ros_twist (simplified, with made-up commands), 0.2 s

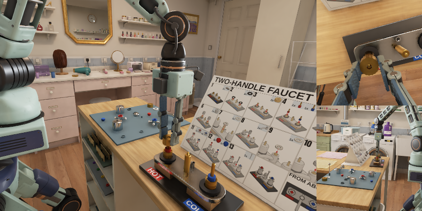R 386 -327 124, 0 -1 -100, 9 -100 1, 34. Base. Camera 90 -685 362, 55 77 -31, 82 -57 3

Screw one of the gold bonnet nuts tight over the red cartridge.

twist: {linear: {x: 0.000, y: -0.001, z: -0.024}, angular: {x: 0.00, y: 0.00, z: 0.00}}
gripper: {position: 0.025}
cmd_vel: {linear: {x: 0.000, y: 0.000}, angular: {z: 0.00}}
